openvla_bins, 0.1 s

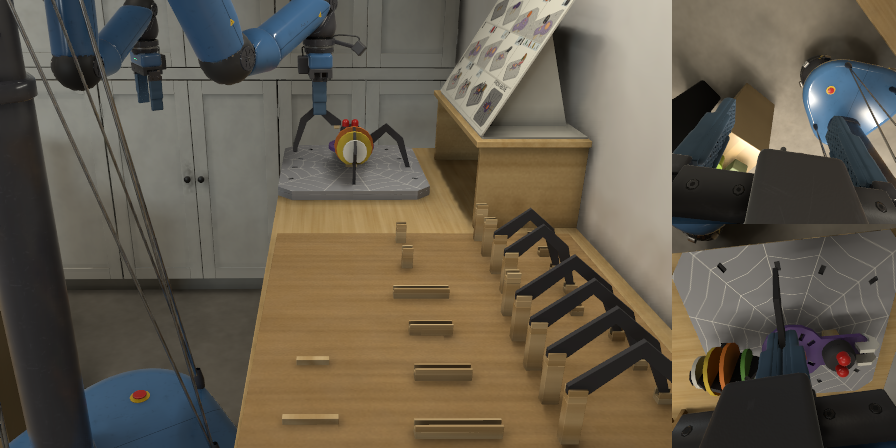R -37 -256 1438, 0 93 38, -11 -38 92, 5. L -471 -310 1643, -1 92 39, 55 33 -77, 94. Base. Camera 470, 1 -92 -38

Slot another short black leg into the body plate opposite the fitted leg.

128 133 131 128 128 129 1 128 128 128 128 128 128 255 128 128 128
